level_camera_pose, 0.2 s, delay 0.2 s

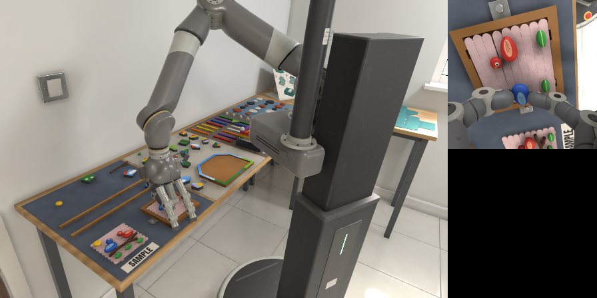R -163 576 731, 4 100 -4, 65 -5 -76, 17, tips 0 -23 158, 30 116 164, 0 17 161, -30 115 164. Base. Camera 1414, 2 45 89, 100 -4 0
R459644433504600496565495424017t500500500i500500500m500500500r500500500 B500500500

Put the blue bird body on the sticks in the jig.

R460647433504600496565494424013t500501499m500498499
